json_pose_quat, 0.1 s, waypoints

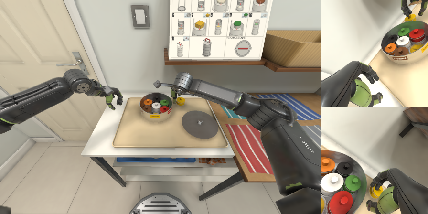R 598 -79 887, 12 -1 -99, 99 -6 12, 33, tips 15 23 124, 24 71 125, 6 71 126, -10 40 66, -21 39 60. L 527 236 897, -1 1 -100, -94 34 1, 29, tips 15 -25 124, 24 -69 125, 7 -69 125, -10 -41 65, -21 -39 59. Base. Head 0 43. Camera 106 1 1282, 73 0 -68, 0 -100 0
{"right": {"position": [0.598, -0.079, 0.887], "rotation": [0.046, 0.727, 0.684, 0.039], "gripper": 0.033, "thumb": [0.015, 0.023, 0.124], "index": [0.024, 0.071, 0.125], "middle": [0.006, 0.071, 0.126], "ring": [-0.010, 0.040, 0.066], "little": [-0.021, 0.039, 0.060]}, "left": {"position": [0.527, 0.236, 0.897], "rotation": [0.001, 0.576, -0.818, -0.005], "gripper": 0.029, "thumb": [0.015, -0.025, 0.124], "index": [0.024, -0.069, 0.125], "middle": [0.007, -0.069, 0.125], "ring": [-0.010, -0.041, 0.065], "little": [-0.021, -0.039, 0.059]}, "base": [0.000, 0.000, 0.000], "head": [0.000, 0.752]}

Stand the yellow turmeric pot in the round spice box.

{"right": {"position": [0.612, -0.109, 0.888], "rotation": [0.042, 0.698, 0.714, 0.043], "gripper": 0.034, "thumb": [0.015, 0.021, 0.124], "index": [0.024, 0.072, 0.125], "ring": [-0.010, 0.040, 0.065]}, "left": {"position": [0.527, 0.237, 0.898], "index": [0.024, -0.068, 0.125], "ring": [-0.010, -0.041, 0.064]}, "base": [0.000, 0.000, -0.001], "head": [-0.009, 0.749]}
